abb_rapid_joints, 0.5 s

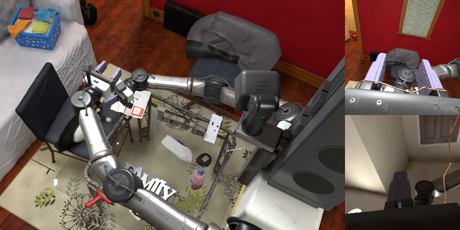R joints 52 25 -49 60 -41 48 90, 699 -108 1372, 34 94 0, -94 34 0, 0. L joints 82 -1 -76 38 -18 52 93, 685 -151 1545, -1 -100 0, -100 1 1, 54. Torso joints 733. Base. Camera 191 420 2482, 19 -47 -86, -88 -46 6
T_ROB_R: MoveAbsJ [52.1,24.8,-48.6,59.5,-40.5,48.2,90.3], vmax, fine, tool0;
T_ROB_R: g_MoveTo 0.0;
T_ROB_L: MoveAbsJ [81.6,-0.8,-76.3,38.5,-17.8,52.4,93.0], vmax, fine, tool0;
T_ROB_L: g_MoveTo 54.0;
Set_torso [732.9];
Set_base [0.0,0.0,0.0];

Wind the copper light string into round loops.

T_ROB_R: MoveAbsJ [52.6,25.1,-48.2,59.5,-40.9,48.7,88.6], vmax, fine, tool0;
T_ROB_L: MoveAbsJ [81.5,-0.5,-76.1,38.9,-18.0,52.3,92.1], vmax, fine, tool0;
Set_base [0.0,0.1,0.0];
